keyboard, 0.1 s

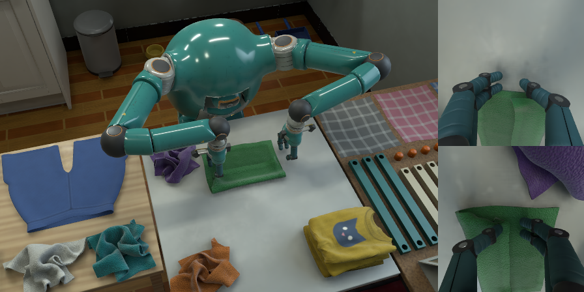R 15 1186 818, -2 100 7, -28 -7 96, 28, tips 0 -23 145, 12 22 147, -12 22 147. L 269 1184 894, -2 100 7, 27 8 -96, 28, tips 0 23 145, 12 -22 146, -12 -22 147. Base. Camera 1993, 2 79 61, 100 -2 0

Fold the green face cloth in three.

R> a1 r4 w3 k1 L> a1 r4 w2 k1
